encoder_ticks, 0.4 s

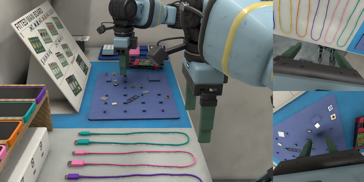R joints 115 48 -72 97 87 -104 59, 541 -281 58, -1 -1 -100, -21 -98 1, 45. L joints 137 54 -82 124 109 -101 73, 404 226 142, 0 0 -100, 0 -100 0, 110. Torso joints 338. Base. Camera 537 722 426, -3 -91 -41, -100 4 0
3355,2594,1225,3148,3036,867,2724,45,3608,2660,1109,3458,3286,898,2873,110,338,0,0,2048

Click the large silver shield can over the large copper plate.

3378,2432,1194,3019,3013,884,2292,45,3604,2661,1107,3459,3283,901,2873,110,340,0,0,2048
